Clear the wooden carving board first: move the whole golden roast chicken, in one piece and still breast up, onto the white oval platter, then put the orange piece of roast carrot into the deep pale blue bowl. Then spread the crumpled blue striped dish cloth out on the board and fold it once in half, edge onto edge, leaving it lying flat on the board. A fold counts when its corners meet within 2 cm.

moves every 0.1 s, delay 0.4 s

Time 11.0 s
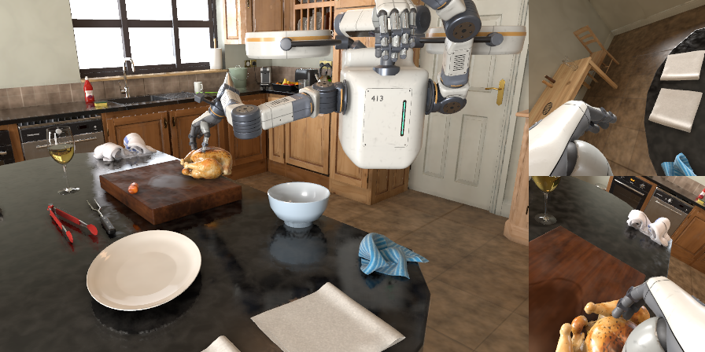C518 R439585617482597484431500572049t518512623i519572624m501581625r484634608l464621588e485554547 L561509485500600501509499600096t515512623i521394624m504394625r487393622l472396602e620491531

hold
R500500500
Ri500501500
Rt499493501i500509499m500503500
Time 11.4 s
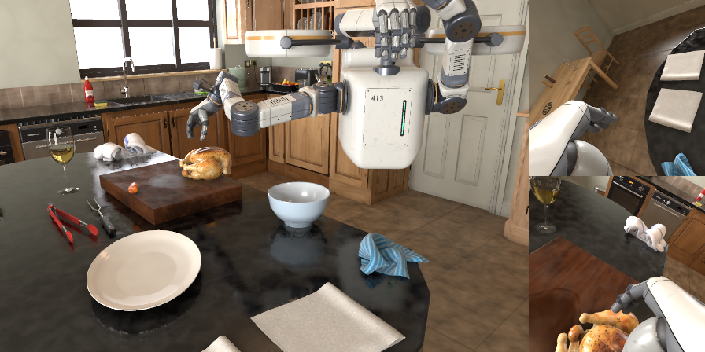C518 R438579617483597483431500572059t517512623i521582625m504591625r484634608l464621588e484553549 L561509485500600501509499600096t515512623i521394624m504394625r487393622l472396602e620491531

Rt498477499i500525494m500515496r501500499
Rt497463492i500536488m500524492r502500498l502502498
Rt500462486i500534486m500532486r503496498l504503496
Rt500474485i500521489r502500497l505503496
Rt499487490i500512492r501501496l504502497
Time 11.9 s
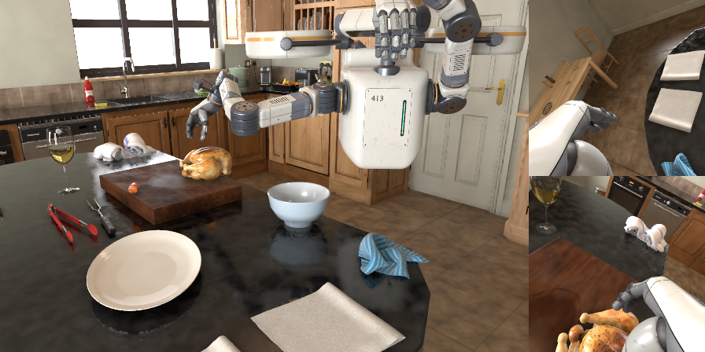C518 R439579617483597483431500572086t516499624i521599623m504600623r485633608l464621588e484553549 L561509485500600501509499600096t515512623i521394624m504394625r487393622l472396602e620491531

Rt499495495m500507495r501500498
Rt500498497
R500500501
R500500503499501501500
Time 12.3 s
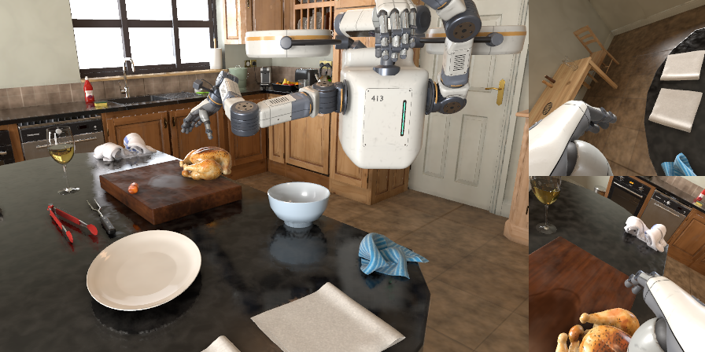C518 R439579617483597483431500572096t516466609i521627610m504626611r487632605l469622587e484553549 L561509485500600501509499600096t515512623i521394624m504394625r487393622l472396602e620491531

R500500507499503503500
R501500513498505506500
R503499519497507508500
R505497525495509511500
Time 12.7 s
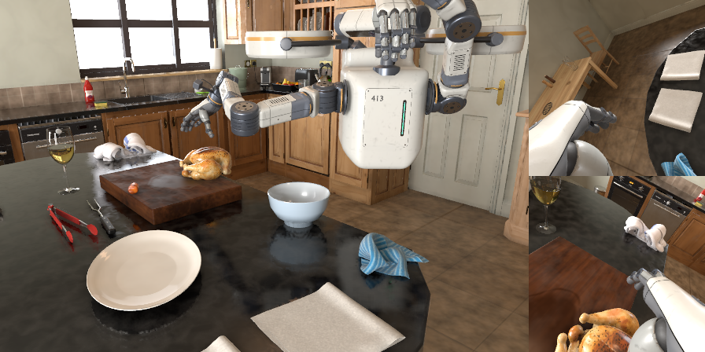C518 R438579618482597483431500572096t516464606i521629607m504630608r488631604l470623586e484553549 L561509485500600501509499600096t515512623i521394624m504394625r487393622l472396602e620491531

R507496531493511513500
R509496533490512513500
R511497533488513513500
R513500532485513512500
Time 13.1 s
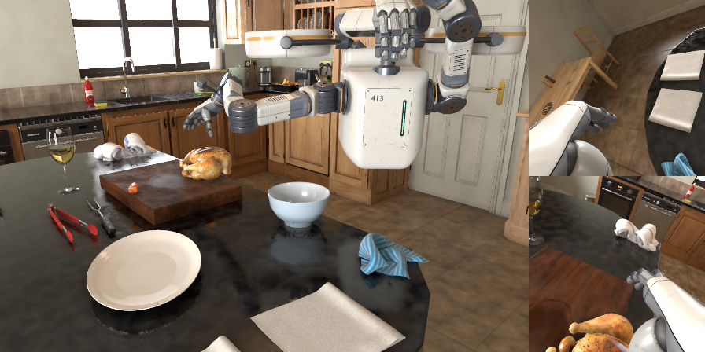C518 R439578626468593481439496579096t516464606i521629607m504630608r488631604l470623586e482551553 L561509485500600501509499600096t515512623i521394624m504394625r487393622l472396602e620491531

R514503531483512510500
R515505528482512508500
R515506525481512507500
R515508522480511505500
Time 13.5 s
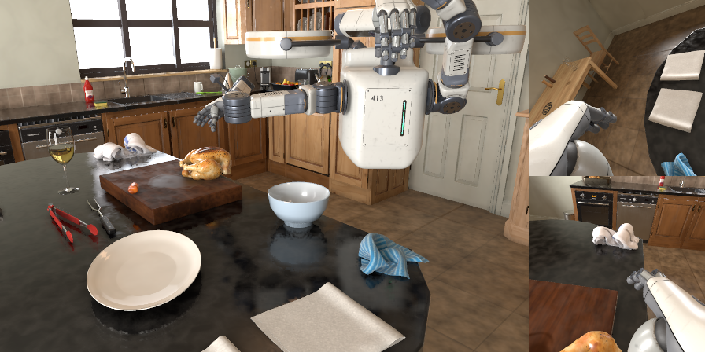C518 R444577641445578471458503590096t516464606i521629607m504630608r488631604l470623586e478546566 L561509485500600501509499600096t515512623i521394624m504394625r487393622l472396602e620491531

R515510519480510504500
R515512515479510503500
R515514510478509501500
R514516506478507501500
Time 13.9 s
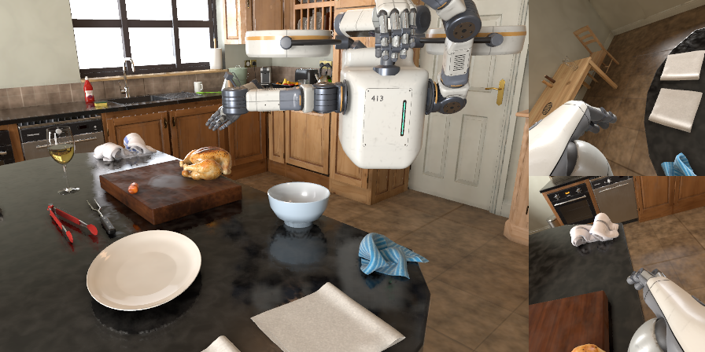C518 R450579652432562461472527592096t516464606i521629607m504630608r488631604l470623586e476544581 L561509485500600501509499600096t515512623i521394624m504394625r487393622l472396602e620491531

R514518502478505501500
R514519497477505501500
R514520493477504501500
R514519490477503501500
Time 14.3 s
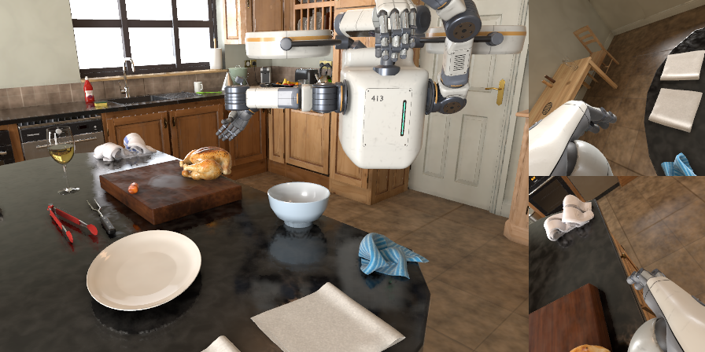C518 R456584655426548453481552583096t516464606i521629607m504630608r488631604l470623586e478544593 L561509485500600501509499600096t515512623i521394624m504394625r487393622l472396602e620491531

R514519488477503501500
R514518486477503501500
R514516485477502502500
R513515485478502502500e509505518
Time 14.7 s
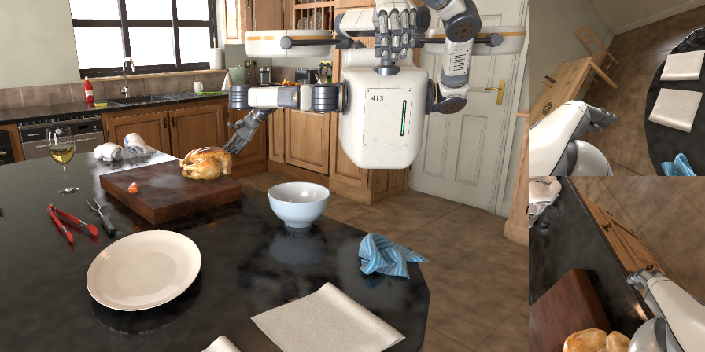C518 R462592652422528444484578561096t516464606i521629607m504630608r488631604l470623586e480546603 L561509485500600501509499600096t515512623i521394624m504394625r487393622l472396602e620491531

R512513486479502502500
R511510489483502502500
R508507491487502501500e507502512
R505505494491501501500e505497509
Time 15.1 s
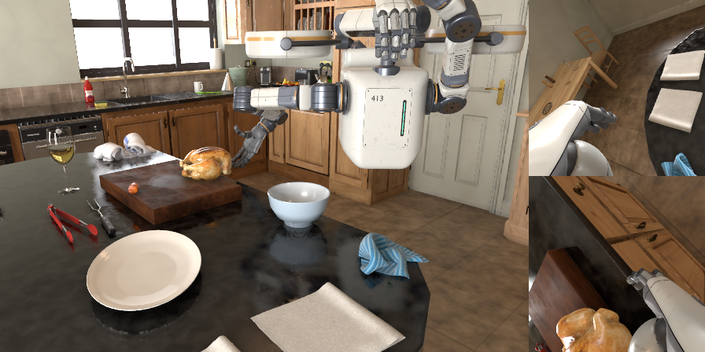C518 R468599645419503442484595527096t516464606i521629607m504630608r488631604l470623586e484548610 L561509485500600501509499600096t515512623i521394624m504394625r487393622l472396602e621491531

R503502497495500500500e504497507
R501501498498500500500
hold
R500500500
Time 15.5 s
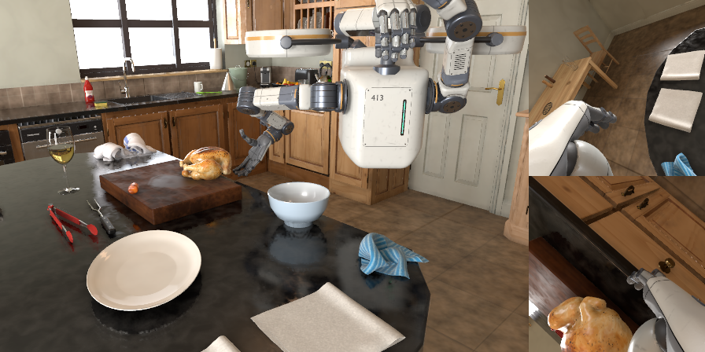C518 R471602641417491444482598511096t516464606i521629607m504630608r488631604l470623586e486549615 L561509485500600501509499600096t515512623i521394624m504394625r487393622l472396602e621491531

hold
hold
Rt498500501i501499502m500499502r499499502l497502497
Rt490508508i503496505m500496506r498496505l496494507
Rt490515511r498496505l498491509
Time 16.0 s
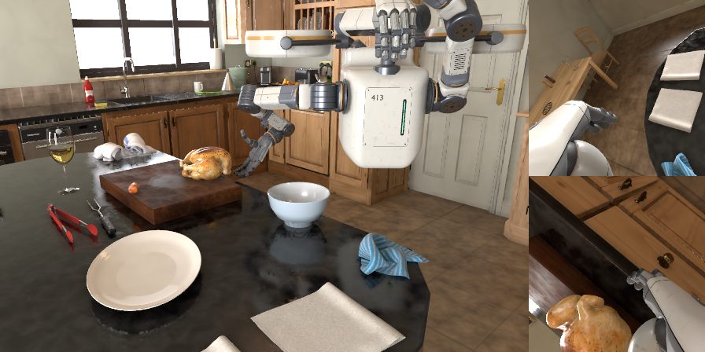C518 R472602641417490445482598509096t516464606i521629607m504630608r488631604l470623586e487549616 L561509485500600501509499600096t515512623i521394624m504394625r487393622l472396602e621491531

Rt489516509m500496505r499496505l500491509
Rt489513505i501501500m500496505r500496505l502494506
Rm500496505r500496505
Rt495504501i500502499m500495505r500494505
Ri500502499m500493505r500492505
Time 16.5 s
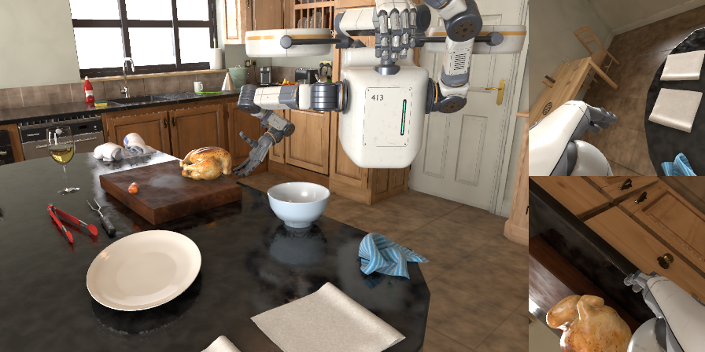C518 R472602641417490445482598509096t505476616i524626612m504627614r486627610l467615594e487549616 L561509485500600501509499600096t515512623i521394624m504394625r487393622l472396602e621491531

Ri500502499m500492505r501491505
Ri500502499m500491504
Ri500502499m500493503
Ri500503498
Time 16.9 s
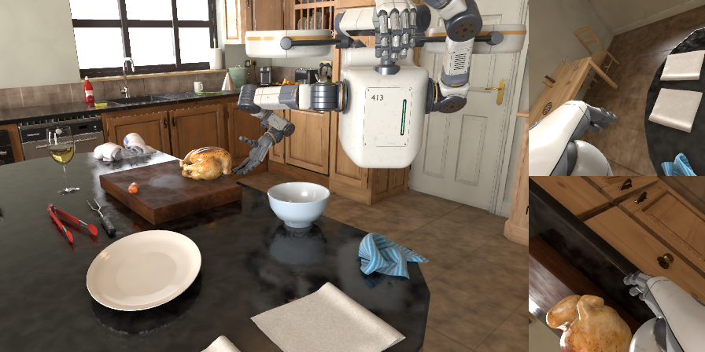C518 R472602641417490445482598509096t497484618i524629611m504620621r486619617l469612597e487549616 L561509485500600501509499600096t515512623i521394624m504394625r487393622l472396602e621491531

hold
R499500499
R495501493500501500500
R490501486499503501500
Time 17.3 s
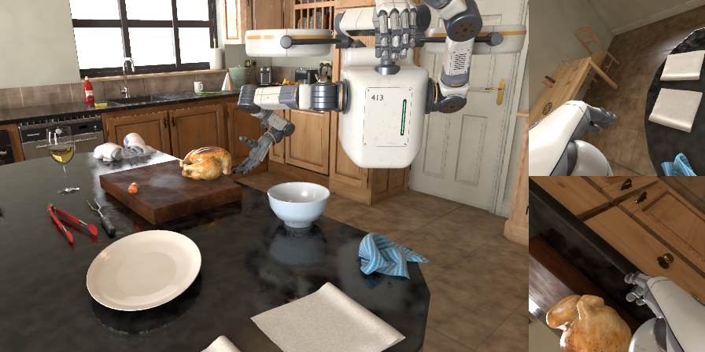C518 R472602641417490445482598509096t497484618i524632609m504611625r487614619l469612597e487549616 L561509485500600501509499600096t515512623i521394624m504394625r487393622l472396602e621491531

R484501480499505501500
R481502477499506501500
R482501479499506501500
R484501482499505502500
R487501487499502503500
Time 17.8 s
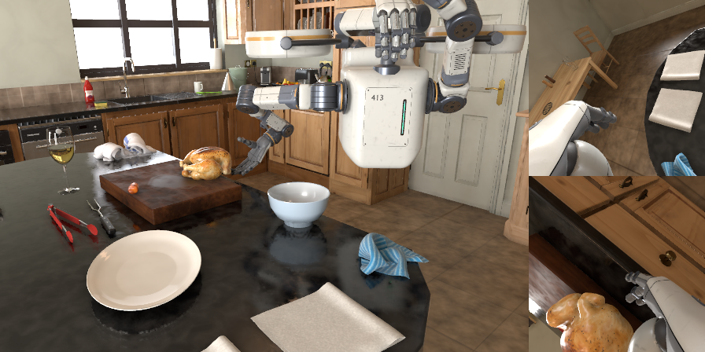C518 R468602637416489447481598509096t497484618i524633608m504611625r487614619l469612597e483548610 L561509485500600501509499600096t515512623i521394624m504394625r487393622l472396602e621491531

R489501492498500503500
R490500495498499504500
R490500495498499504500
R494500497
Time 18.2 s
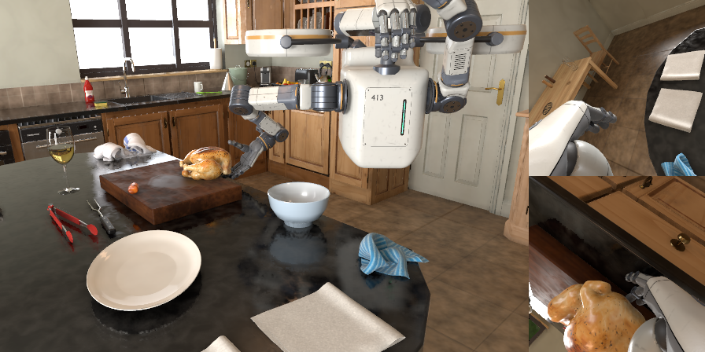C518 R460602629412486454479597509096t497484618i524633608m504611625r487614619l469612597e480547600 L561509485500600501509499600096t515512623i521394624m504394625r487393622l472396602e621491531

hold
hold
Rm500492501r500493502
Rt502510504m500486502r500487504
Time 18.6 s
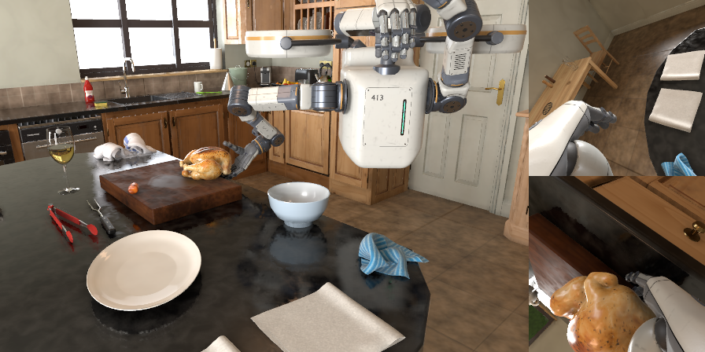C518 R456602626414480454474596506096t497484618i524633608m504611625r487614619l469612597e479548600 L561509485500600501509499600096t515512623i521394624m504394625r487393622l472396602e621491531

Rt503514504m499486502r499486504
Rt505523506m500502500r497486503
Rt504529505r496486502
Rt505530502r502502498
Rt506534499m500492500r503497499
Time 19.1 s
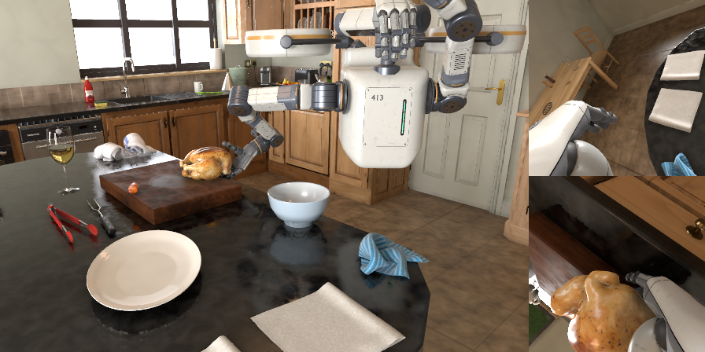C518 R456603626414480454474596506096t497489620i524633608m504605626r487605622l469612597e479548600 L561509485500600501509499600096t515512623i521394624m504394625r487393622l472396602e621491531

Rt506532499m500486502r503489501
Rr501485502
Rt504529499r501486502
Rm500488501r501488502
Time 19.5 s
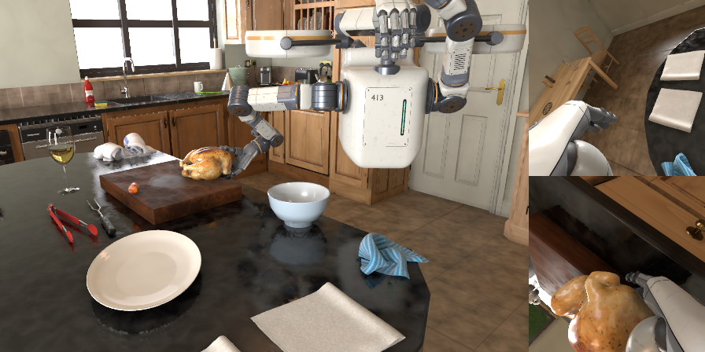C518 R456602626414479454473596506096t502507625i524633608m504609625r486604621l469612597e479548600 L561509485500600501509499600096t515512623i521394624m504394625r487393622l472396602e621491531

Rr501489502
Rm500489501
hold
Rt503531498
